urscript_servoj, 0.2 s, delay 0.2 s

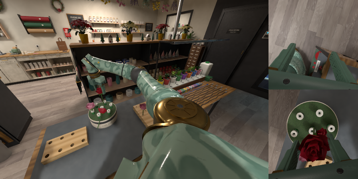R joints 88 58 -73 74 -147 128 -120, 516 -464 267, -1 -9 -100, -100 3 1, 54. L joints -21 147 35 132 -94 80 106, 364 256 332, 18 30 -93, 85 -52 0, 71. Torso joints 409. Base. Head -66 32. Camera 80 -82 617, 35 -77 -54, -91 -41 0
servoj([1.5319, 1.0056, -1.2755, 1.2844, -2.5654, 2.2286, -2.0917]) # right
rq_move(129) # right
servoj([-0.3724, 2.5660, 0.6073, 2.3067, -1.6388, 1.3955, 1.8438]) # left
rq_move(91) # left
set_torso([0.409])
set_base([0.000, 0.000, 0.0000])
set_head([-1.1439, 0.5663])

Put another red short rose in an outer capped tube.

servoj([1.6409, 0.7390, -1.3944, 0.8169, -2.4924, 2.0815, -2.4299]) # right
rq_move(130) # right
servoj([-0.3751, 2.5672, 0.6079, 2.3078, -1.6393, 1.3935, 1.8477]) # left
set_torso([0.410])
set_base([0.000, 0.000, 0.0002])
set_head([-1.1424, 0.5664])
